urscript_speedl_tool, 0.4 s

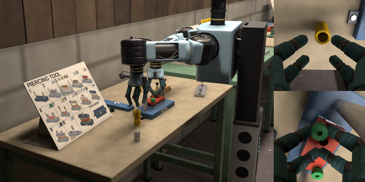R 91 579 1805, 0 100 0, 99 0 -12, 17, tips 19 -16 130, 19 17 130, -19 5 126, -19 -5 126. L -3 545 1570, 1 100 0, 52 0 85, 33, tips 19 25 131, 19 -25 131, -19 -25 131, -19 25 131. Base. Camera 665, 0 30 95, 100 1 0

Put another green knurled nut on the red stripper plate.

speedl(in_tool([0.012, -0.029, 0.000, -0.01, 0.00, 1.75]), a=5) # right
rq_move(249) # right
set_thumb([0.000, 0.000, 0.000]) # right
set_index([0.000, 0.000, 0.000]) # right
set_middle([0.000, 0.000, 0.000]) # right
set_ring([0.000, 0.000, 0.000]) # right
speedl(in_tool([0.000, 0.000, 0.000, 0.00, 0.00, 0.00]), a=5) # left
rq_move(178) # left
set_thumb([0.000, 0.000, 0.000]) # left
set_index([0.000, 0.000, 0.000]) # left
set_middle([0.000, 0.000, 0.000]) # left
set_ring([0.000, 0.000, 0.000]) # left
set_base([0.000, 0.000, 0.000])
